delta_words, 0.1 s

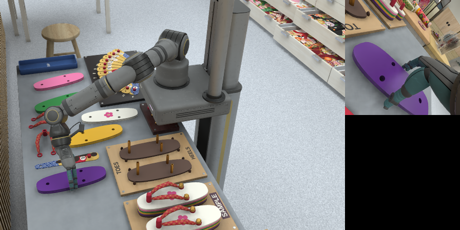R -296 978 945, 1 100 -1, 36 -2 -93, 81, tips 13 -11 103, 18 86 105, 3 90 105. Base. Camera 984, 3 60 80, 100 -5 0

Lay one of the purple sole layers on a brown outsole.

R right 0 close 2t500504501i500498500m500496500 B500500500
